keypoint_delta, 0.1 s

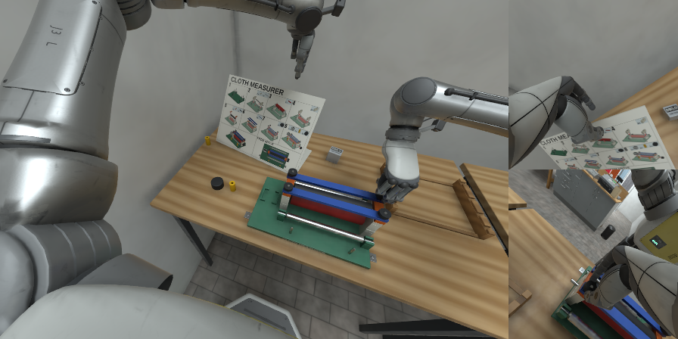R 354 399 278, -1 100 0, -19 0 -98, 9, tips 16 33 134, 18 68 135, 7 47 77, -11 43 68. L 149 201 621, 0 100 0, -35 0 -94, 24, tips 14 -23 134, 16 -79 136, 7 -47 80, -11 -43 71. Base. Camera 542, 0 73 68, 100 0 0

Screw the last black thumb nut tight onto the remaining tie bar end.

R500500500503500489498500509t505539482i507461480m500500498r500500497 L500500500502500504499500495t500500500i500500499m500500500r500500500 B500500500
